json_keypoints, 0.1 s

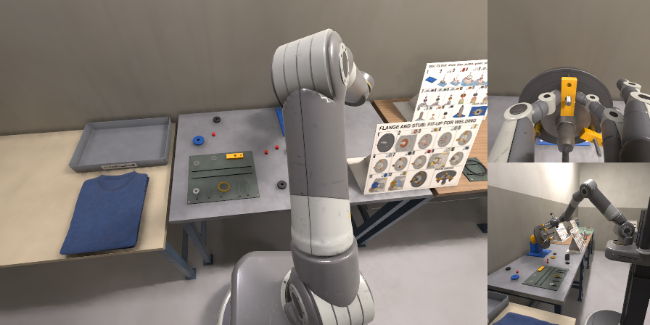R 827 -152 1170, 90 8 -43, 9 -100 2, 20, tips 0 -24 175, 30 95 176, 0 19 177, -30 94 176. Base. Head 0 54. Camera 13 156 1694, 59 0 -81, 0 -100 0
{"arm": {"points": [719.7, -161.0, 1221.8, 825.6, -132.2, 1169.4, 829.2, -171.6, 1170.0], "thumb": [0.0, -23.8, 175.5], "index": [30.3, 94.9, 176.3], "middle": [0.0, 19.1, 177.4], "ring": [-30.3, 94.0, 176.4]}, "base": [0.0, 0.0, 0.000], "head": [-0.001, 0.940]}

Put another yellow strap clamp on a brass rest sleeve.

{"arm": {"points": [724.8, -159.8, 1220.1, 831.4, -138.5, 1168.0, 833.7, -163.0, 1168.4], "thumb": [0.0, -5.3, 168.0], "index": [30.3, 94.5, 176.5], "middle": [0.0, -7.7, 164.8], "ring": [-30.3, 94.0, 176.3]}, "base": [-0.1, 0.0, 0.000]}
